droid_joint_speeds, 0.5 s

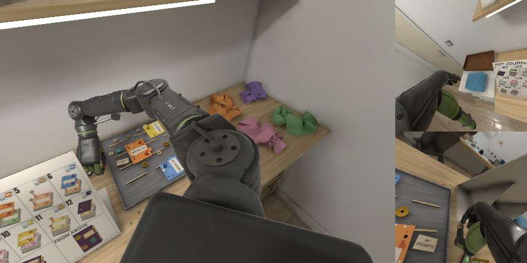R joints 75 49 -93 55 124 -87 -115, 479 -343 64, -1 0 -100, -44 90 0, 4, tips 18 32 106, 18 60 108, 7 43 68, -10 41 60, -22 41 54. L joints 126 44 -82 87 89 -98 44, 498 222 524, 0 0 -100, -100 0 0, 96, tips 15 12 123, 21 -106 124, 4 -106 125, -13 -107 122, -28 -104 102. Torso joints 451. Base. Head -75 45. Camera 45 -80 623, 18 -69 -70, -97 -26 0

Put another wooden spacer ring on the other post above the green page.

[0.07, 0.05, 0.03, 0.00, 0.11, 0.55, 0.88, 0.98, 0.000, 0.000, 0.000, 0.000, 0.000, 0.000, 0.000, 0.000, 0.000, 0.000, 0.000, 0.000, 0.000, 0.000, 0.000, 0.00, 0.00, 0.00, 0.00, 0.00, 0.00, 0.00, 0.00, 0.000, 0.000, 0.000, 0.000, 0.000, 0.000, 0.000, 0.000, 0.000, 0.000, 0.000, 0.000, 0.000, 0.000, 0.000, -0.001, 0.000, 0.000, 0.000, 0.00, 0.00]
